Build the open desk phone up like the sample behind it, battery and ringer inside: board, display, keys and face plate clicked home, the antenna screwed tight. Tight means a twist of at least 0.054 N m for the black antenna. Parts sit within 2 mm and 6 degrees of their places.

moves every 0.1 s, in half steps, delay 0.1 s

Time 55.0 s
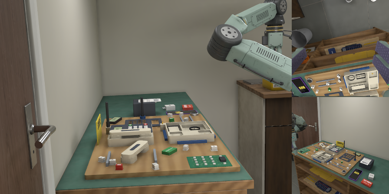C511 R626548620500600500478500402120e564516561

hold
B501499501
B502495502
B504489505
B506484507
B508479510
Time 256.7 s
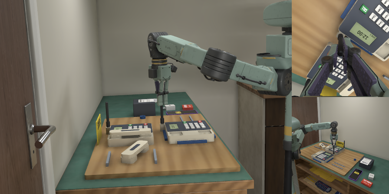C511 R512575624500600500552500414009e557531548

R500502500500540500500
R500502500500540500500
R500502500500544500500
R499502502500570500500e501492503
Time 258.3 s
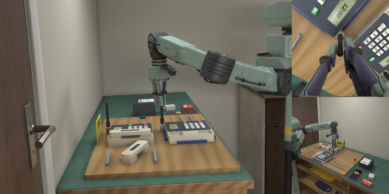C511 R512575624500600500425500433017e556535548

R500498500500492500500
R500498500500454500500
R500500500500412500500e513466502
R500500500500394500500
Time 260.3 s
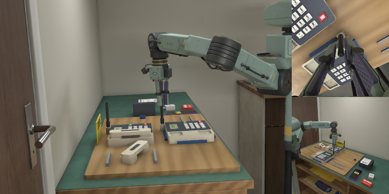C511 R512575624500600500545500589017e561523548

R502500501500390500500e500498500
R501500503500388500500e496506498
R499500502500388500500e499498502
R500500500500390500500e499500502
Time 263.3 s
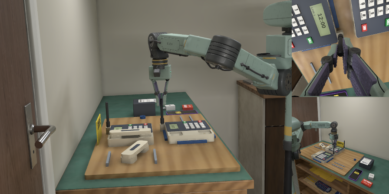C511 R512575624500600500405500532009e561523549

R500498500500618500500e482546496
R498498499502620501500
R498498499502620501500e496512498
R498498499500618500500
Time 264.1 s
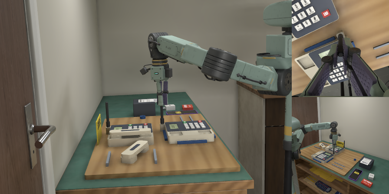C511 R512575624501600500559500581009e557532548

R498498499499618502500e498506499
R498498499502618501500e502496501
R498498499500620500500
R498498499500618500500e503494499
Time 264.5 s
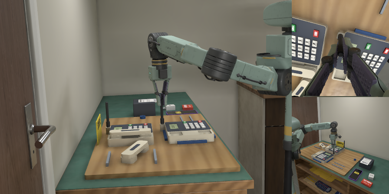C511 R512575624500600500598500518008e557532548

R497500501500620500500
R499498502500620500500e502494501
R499498502500620500500e500498500
R500498500500620500500e500498500
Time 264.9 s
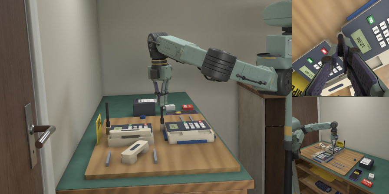C511 R512575624500600500576500435008e557533548

R500498500500620500500e500498500
R500498500500620500500e500502500
R500498500500618500500e502496501
R500498500500620500500
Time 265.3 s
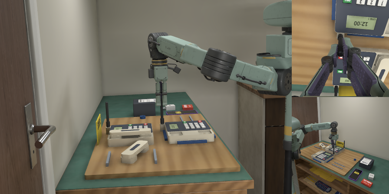C511 R512575624500600500488500401008e557533548

R500498500500616500500e493516501
R500500500500590500500
R500500500500558500500
R498500499500528500500
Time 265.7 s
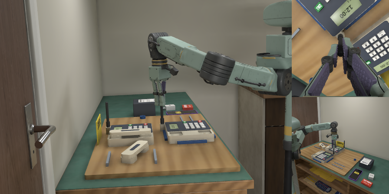C511 R512575624500600500432500426008e556535548

hold
R498498499
R498498499500500500500
hold
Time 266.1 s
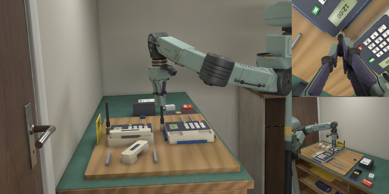C511 R512575624500600500427500432008e555537548

hold
R500500500500500500500
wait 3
R500500500500500500508
hold
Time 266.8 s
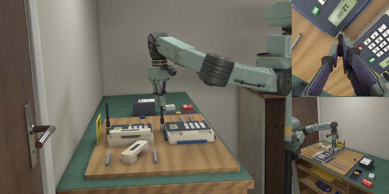C511 R512575624500600500426500432009e555537548

hold
hold
R500500500500496500500
R498500499500458500500
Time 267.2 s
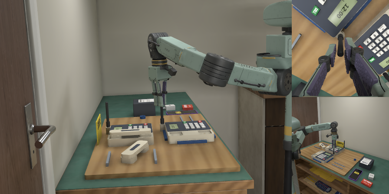C511 R512575624500600500426500432017e555537548

R498498499500412500500
R498498499500386500500
R500500500500382500500
R501500498500380500500
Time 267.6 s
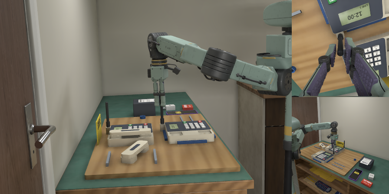C511 R512575624500600500481500402017e557532548

R499500497500380500500
R501498498500378500500
R500498500500384500500e508482502
R500500500500380500500e504492500
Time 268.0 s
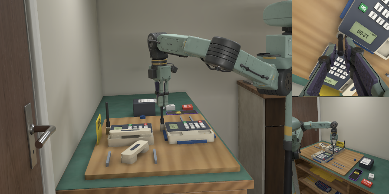C511 R512575624500600500564500423017e560524549

R500502500500380500500e499504497
R501500498500378500500e503498499
R501500498500380500500e501502498
R501500498500380500500e503496499
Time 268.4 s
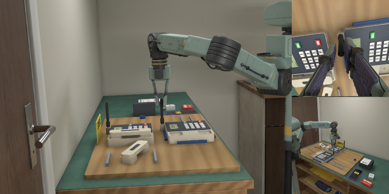C511 R512575624500600500600500500017e561523549

R502500501500382500500e501502498
R502500501500380500500e498506499
R502500501500382500500e498504499
R500500500500380500500e501500498
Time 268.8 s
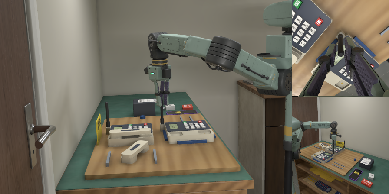C511 R512575624500600500554500584017e561524548

R500500500500382500500e502496501
R499500502500382500500e499500502
R499500502500378500500e499498502
R499500502500380500500e499498502
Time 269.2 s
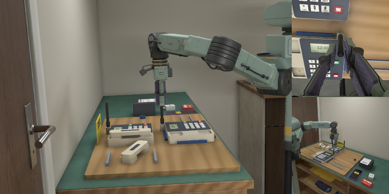C511 R512575624500600500470500595017e561524548

R500500500500382500500e500498500
R500500500500380500500e496510500
R500500500500382500500e499500502
R499500502500382500500
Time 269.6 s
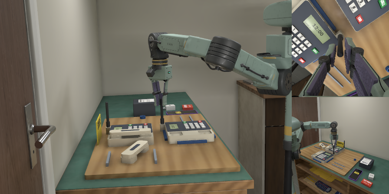C511 R512575624500600500407500538017e561524549

R499498502500384500500e505482504
R500498500500422500500e496508498
R500502500501470498491
R500500500501494498500
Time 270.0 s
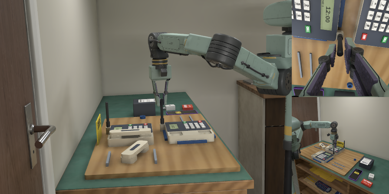C511 R512575624500600500402500482016e561523549

hold
hold
R498500499499500502497
hold
